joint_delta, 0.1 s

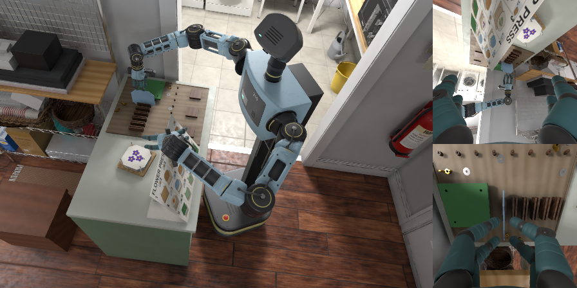R joints 61 63 -71 66 -99 79 117, 506 -487 992, 0 0 -100, 43 91 0, 15, tips 19 -15 131, 19 16 131, -19 15 131, -19 -16 131. L joints 84 47 -77 101 -65 64 49, 481 34 1218, 0 -71 -71, 100 0 0, 112, tips 19 79 123, 19 -80 122, -19 -79 123, -19 79 123. Torso joints 851. Base. Camera 586 676 2142, -25 -50 -83, -94 32 9

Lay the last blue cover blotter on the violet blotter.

R478477494463499467486500t500500500i500500500m500501500r500500500 L500500500499500500500500t500499500m500500500r500500500 B500500500
